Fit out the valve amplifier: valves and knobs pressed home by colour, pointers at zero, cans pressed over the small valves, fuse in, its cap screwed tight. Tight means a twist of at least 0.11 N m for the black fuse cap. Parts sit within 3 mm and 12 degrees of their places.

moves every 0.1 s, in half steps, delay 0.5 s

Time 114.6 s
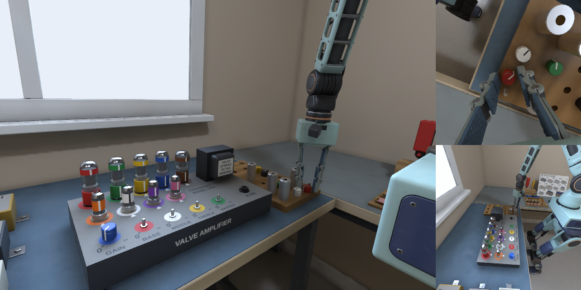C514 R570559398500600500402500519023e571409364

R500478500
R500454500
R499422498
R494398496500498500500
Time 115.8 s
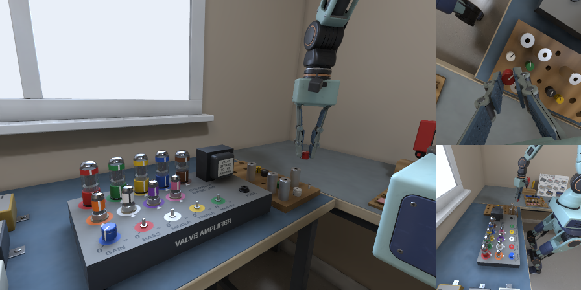C514 R561531393500600501401500511020e571393341

R390514429499456503500
R388512430499456503500
R389512432499456503500
R390512431498458501500
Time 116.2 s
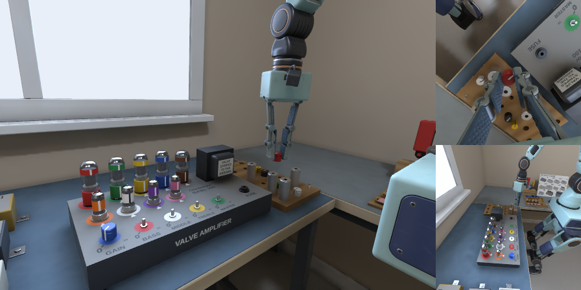C514 R534531376501600500403501476020e562391332

R390512431499458503500
R392512431499458503500
R392512431499462503500e442528503
R397512435501470502500e442532501
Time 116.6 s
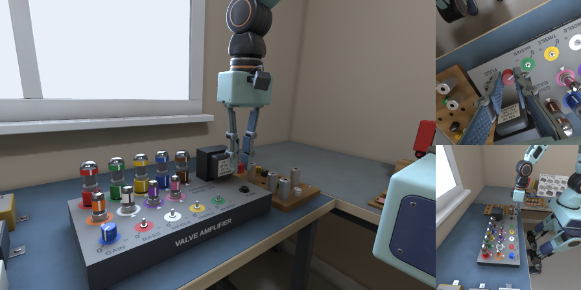C514 R509534361501600500416501445020e552394331

R415518447501480502500e445532497
R440524460e453528496
R468524481499498503500e471520499
R491518495
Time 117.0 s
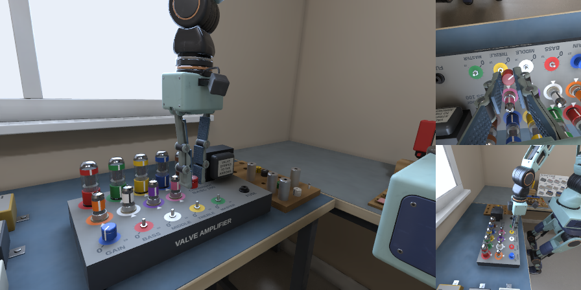C514 R488536348501600500435500424020e542397331

R501510502
hold
hold
hold
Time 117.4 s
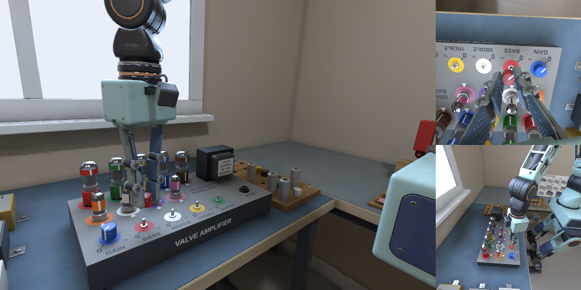C514 R471541338501600501445501417020e528405330

R501510497
R503518497
R501520497
R500514500
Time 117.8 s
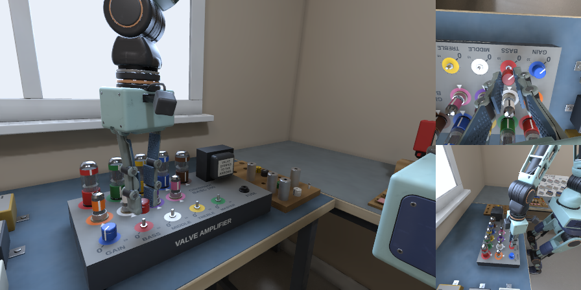C514 R471543338500600500445500417020e528406331

R500510500
R500508500
hold
R501502502
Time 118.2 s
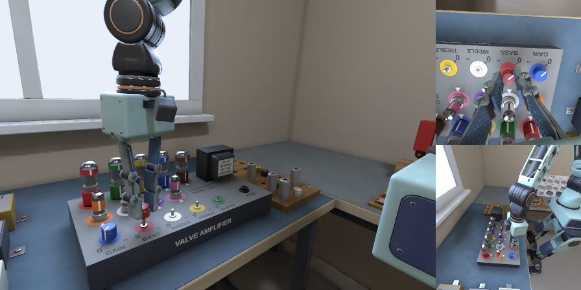C514 R471545337500600500445500417020e526407331

hold
R500500500
R500502500
R500510500
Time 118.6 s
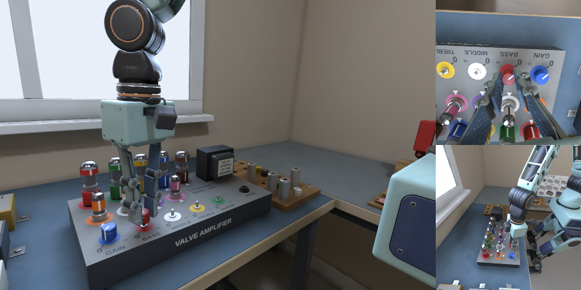C514 R471547337500600500445500417020e525408331

R500518500
R500520500
R500520500
R500522500
R500524500
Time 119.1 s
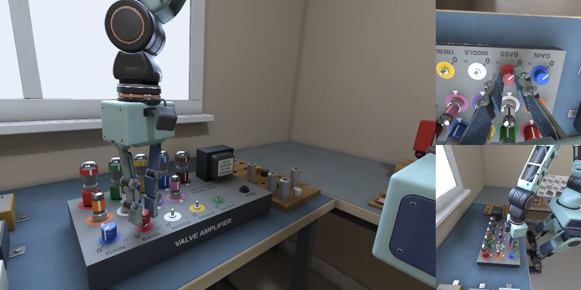C514 R471548337500600500445500417020e524409332

hold
hold
R500518500
R500512500
